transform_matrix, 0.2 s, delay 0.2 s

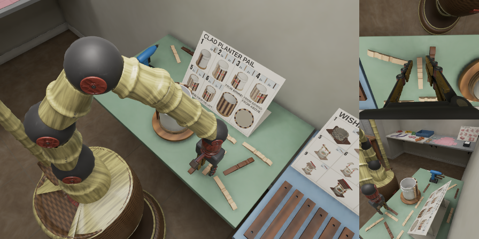R 382 -272 56, 0 0 -100, -2 100 0, 40. Base. Camera 23 -472 1001, 40 38 -83, 69 -72 0
matrix: -1.000 -0.020 -0.005 0.382 -0.020 1.000 0.002 -0.272 0.005 0.002 -1.000 0.056; gripper: 0.040
base: 0.000 0.000 0.000

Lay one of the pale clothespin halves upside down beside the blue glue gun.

matrix: -1.000 -0.020 -0.005 0.382 -0.020 1.000 0.002 -0.270 0.004 0.002 -1.000 0.045; gripper: 0.030
